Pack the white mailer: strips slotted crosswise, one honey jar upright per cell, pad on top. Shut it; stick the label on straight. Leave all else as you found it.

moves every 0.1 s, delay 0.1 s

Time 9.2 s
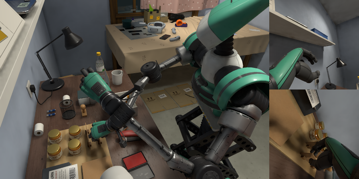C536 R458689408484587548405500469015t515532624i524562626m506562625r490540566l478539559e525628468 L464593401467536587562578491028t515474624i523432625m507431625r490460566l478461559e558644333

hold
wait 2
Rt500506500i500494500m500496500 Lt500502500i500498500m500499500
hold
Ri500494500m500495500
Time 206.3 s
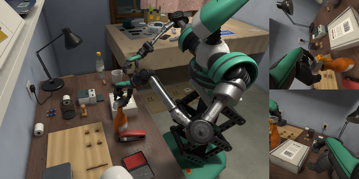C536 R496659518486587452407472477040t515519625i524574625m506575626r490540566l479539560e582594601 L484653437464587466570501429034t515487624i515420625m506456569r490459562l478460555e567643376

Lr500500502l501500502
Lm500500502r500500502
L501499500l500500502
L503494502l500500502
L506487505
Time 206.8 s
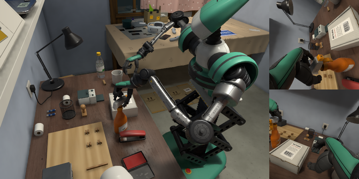C536 R496659518486587452407472477040t515519625i524574625m506575626r490540566l479539560e582594601 L484653437464587466570501429037t515489624i515418625m506456574r490459565l479460558e567643376

L510476505
L513467501501500500500l501501501
L514465486504498500500
L514468469508496500500
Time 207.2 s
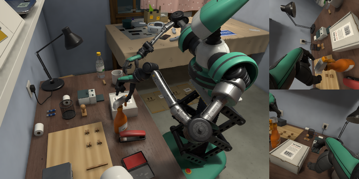C536 R496659518486587452407472477040t515519625i524574625m506575626r490540566l479539560e582594601 L488644438463587466570502429037t515489624i515418625m506456574r490459566l479461559e564640376

L513476456512494501500
L511485450515493501500
L510490449516493500500
L510490452515493500500
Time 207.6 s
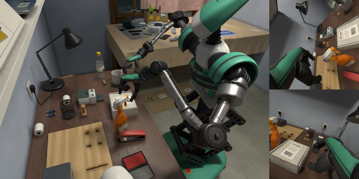C536 R496659518486587452407472477040t515519625i524574625m506575626r490540566l479539560e582594601 L493633422464591478575514436037t515489624i515418625m506456574r490459566l479461560e575638365

L508492462511494500500
L505495474507496500500
L502497487504498500500
hold
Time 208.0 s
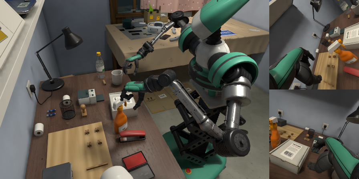C536 R496659518486587452407472477040t515519625i524574625m506575626r490540566l479539560e582594601 L496630406465593491580525445037t515489624i515418625m506456574r490459566l479461560e590637358

L500500499
L500500500
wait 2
L500501500
hold
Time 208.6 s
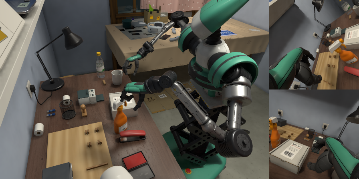C536 R496659518486587452407472477040t515519625i524574625m506575626r490540566l479539560e582594601 L496630405466594492580525446037t515489624i515418625m506456574r490459566l479461560e591637357

hold
L500500500
hold
hold
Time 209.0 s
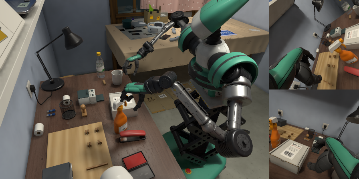C536 R496659518486587452407472477040t515519625i524574625m506575626r490540566l479539560e582594601 L496630405466594492580525446037t515489624i515418625m506456574r490459566l479461560e591637357

hold
hold
hold
hold
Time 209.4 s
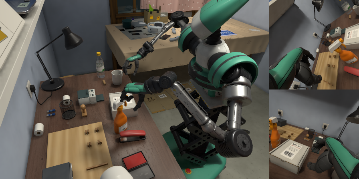C536 R496659518486587452407472477040t515519625i524574625m506575626r490540566l479539560e582594601 L496630405466594492580525446037t515489624i515418625m506456574r490459566l479461560e591637357

done
